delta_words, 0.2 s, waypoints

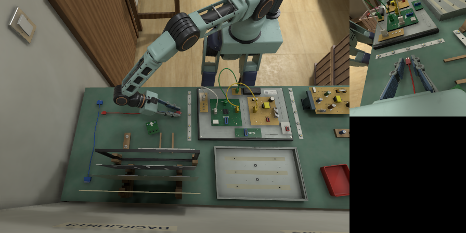R -41 854 358, 78 62 -2, -2 -1 -100, 25. Base. Camera 880, -5 93 36, 100 5 0

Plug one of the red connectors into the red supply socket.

R down 3 tipaway 0
